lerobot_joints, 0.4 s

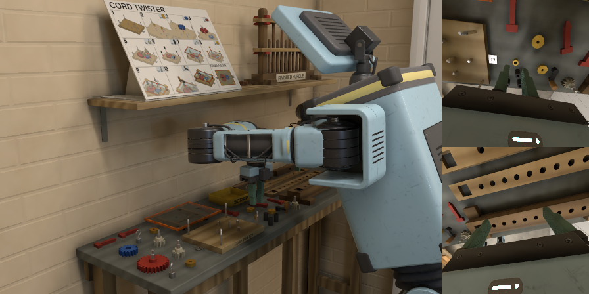R joints 114 67 -95 112 -91 87 -135, 447 -353 105, 0 -1 -100, 0 -100 1, 110. L joints 109 18 -96 104 85 -85 79, 423 25 65, -1 1 -100, -13 -99 0, 25. Torso joints 438. Base. Camera -362 1191 540, 61 -76 -21, -78 -62 -1
{"right_j1.pos": 113.9, "right_j2.pos": 67.3, "right_j3.pos": -94.5, "right_j4.pos": 112.4, "right_j5.pos": -91.3, "right_j6.pos": 86.9, "right_j7.pos": -134.9, "right_grip.pos": 100, "left_j1.pos": 109.0, "left_j2.pos": 18.1, "left_j3.pos": -95.6, "left_j4.pos": 104.4, "left_j5.pos": 85.1, "left_j6.pos": -84.7, "left_j7.pos": 79.4, "left_grip.pos": 23, "t1.pos": 437.9, "forward.pos": 0.0, "left.pos": 0.0, "turn_left.pos": 0.0}

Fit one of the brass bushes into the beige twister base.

{"right_j1.pos": 114.0, "right_j2.pos": 67.4, "right_j3.pos": -94.5, "right_j4.pos": 112.5, "right_j5.pos": -91.3, "right_j6.pos": 86.9, "right_j7.pos": -135.0, "right_grip.pos": 100, "left_j1.pos": 105.4, "left_j2.pos": 17.8, "left_j3.pos": -97.8, "left_j4.pos": 103.2, "left_j5.pos": 80.9, "left_j6.pos": -81.9, "left_j7.pos": 79.2, "left_grip.pos": 23, "t1.pos": 437.9, "forward.pos": -0.2, "left.pos": 0.1, "turn_left.pos": 0.0}
